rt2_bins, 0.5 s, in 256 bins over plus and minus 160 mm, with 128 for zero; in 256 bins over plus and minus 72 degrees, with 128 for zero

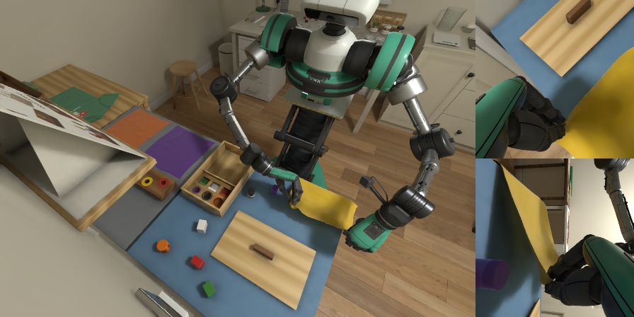R 514 110 847, 50 58 -65, -65 74 16, 0, tips 14 43 125, 22 52 126, 4 52 126, -13 47 122, -28 48 110. L 531 307 849, -27 -13 -95, -93 27 23, 0, tips 14 -40 125, 21 -50 126, 4 -48 126, -13 -47 121, -28 -49 109. Base. Camera 919 162 1534, -53 -36 -77, -53 85 -3

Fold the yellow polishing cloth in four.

0 193 128 130 126 129 128 255 128 128 128 128 128 128 128 128 128 128 128 128 128 128 128 192 128 131 127 120 128 255 128 128 128 128 128 128 128 128 128 128 128 128 128 128 128 128 128 128
